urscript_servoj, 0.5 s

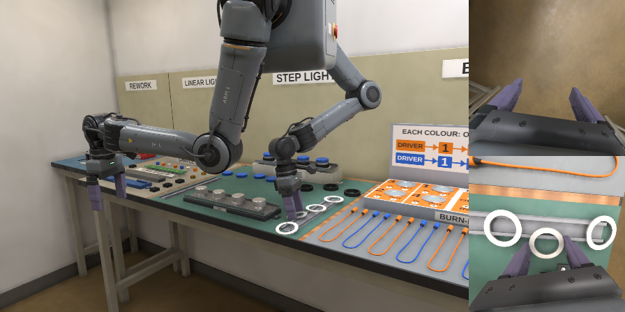R joints -42 22 -39 119 4 -78 44, 35 -97 18, -19 8 -98, 9 99 6, 64. L joints 12 -3 -2 91 -11 -104 13, 500 199 132, 0 0 -100, 0 100 0, 94. Torso joints 569. Base. Camera -195 994 450, 36 -91 -21, -93 -35 -6
servoj([-0.7349, 0.3896, -0.6809, 2.0683, 0.0752, -1.3643, 0.7718]) # right
rq_move(81) # right
servoj([0.2180, -0.0541, -0.0304, 1.5866, -0.1963, -1.8108, 0.2323]) # left
rq_move(0) # left
set_torso([0.569])
set_base([0.000, 0.000, 0.0000])

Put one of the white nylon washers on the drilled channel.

servoj([-0.7335, 0.4249, -0.7090, 2.1375, 0.0983, -1.4148, 0.7921]) # right
rq_move(91) # right
